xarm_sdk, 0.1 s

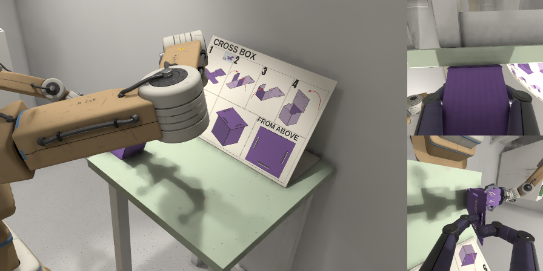R 444 -169 941, 0 60 -80, 0 80 60, 0, tips 0 0 146, 0 11 108. L 443 -41 837, 1 -100 0, 100 1 0, 44, tips 0 31 146, 0 -30 146. Base. Camera -85 -808 1454, 64 54 -55, 68 -73 7
right.set_servo_cartesian([444.1, -169.1, 940.6, 143.1, 0.1, -179.9])
right.set_gripper_position(0)
right.move_thumb(0.0, -0.1, 145.8)
right.move_index(0.0, 10.9, 108.3)
left.set_servo_cartesian([443.0, -41.1, 836.5, -51.7, 89.7, -141.2])
left.set_gripper_position(299)
left.move_thumb(0.0, 31.4, 145.6)
left.move_index(0.0, -29.6, 146.0)
base.move(0.0, 0.0, 0.0)

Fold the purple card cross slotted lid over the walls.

right.set_servo_cartesian([444.0, -144.6, 949.7, 141.9, 0.2, -179.8])
right.move_thumb(0.0, 0.2, 145.6)
right.move_index(0.0, 11.5, 108.1)
left.set_servo_cartesian([442.4, -51.2, 835.9, -137.7, 89.8, -227.2])
left.set_gripper_position(198)
left.move_thumb(0.0, 23.7, 144.1)
left.move_index(0.0, -18.9, 144.2)
